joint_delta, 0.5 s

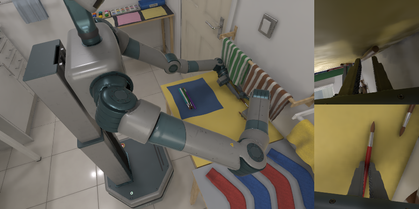R joints 62 32 -77 81 59 -74 -49, 718 -211 775, 22 3 -98, 97 13 22, 11. L joints 46 -1 -1 32 71 -73 76, 779 -18 782, 20 -91 -36, 98 16 12, 26. Torso joints 736. Base. Camera 132 -585 1641, 12 63 -77, 95 -30 -9

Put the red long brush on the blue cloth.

R502509500567488470551498 L502500501490501501492500 B500500500
